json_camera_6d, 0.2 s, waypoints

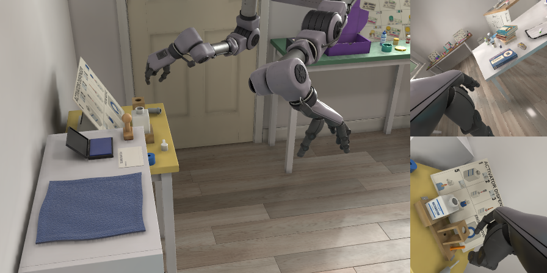R -199 -222 1875, -28 59 76, -89 13 -43, 23, tips 15 20 124, 23 72 126, 5 43 74, -11 40 66, -27 38 60. L 290 32 1174, 0 89 46, -97 12 -23, 96, tips 15 12 123, 26 -105 124, 5 -106 125, -16 -106 122, -40 -102 103. Base. Camera 1649, -1 -88 -48
{"right": {"position": [-0.199, -0.222, 1.875], "rotation": [0.352, 0.800, -0.486, -0.893, 0.131, -0.431], "gripper": 0.023, "thumb": [0.015, 0.020, 0.124], "index": [0.023, 0.072, 0.126], "middle": [0.005, 0.043, 0.074], "ring": [-0.011, 0.040, 0.066], "little": [-0.027, 0.038, 0.060]}, "left": {"position": [0.290, 0.032, 1.174], "rotation": [0.260, 0.448, -0.855, -0.966, 0.118, -0.231], "gripper": 0.096, "thumb": [0.015, 0.012, 0.123], "index": [0.026, -0.105, 0.124], "middle": [0.005, -0.106, 0.125], "ring": [-0.016, -0.106, 0.122], "little": [-0.040, -0.102, 0.103]}, "base": [0.000, 0.000, 0.000]}

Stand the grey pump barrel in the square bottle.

{"right": {"position": [-0.192, -0.207, 1.902], "rotation": [0.432, 0.821, -0.372, -0.810, 0.173, -0.560], "gripper": 0.023, "thumb": [0.015, 0.020, 0.124], "index": [0.023, 0.073, 0.126], "middle": [0.005, 0.043, 0.075], "ring": [-0.011, 0.040, 0.066], "little": [-0.027, 0.038, 0.059]}, "left": {"position": [0.290, 0.032, 1.174], "rotation": [0.260, 0.448, -0.856, -0.966, 0.118, -0.231], "gripper": 0.096, "thumb": [0.015, 0.012, 0.123], "index": [0.026, -0.105, 0.124], "middle": [0.005, -0.106, 0.125], "ring": [-0.016, -0.106, 0.122], "little": [-0.040, -0.102, 0.103]}, "base": [0.000, 0.000, 0.000]}
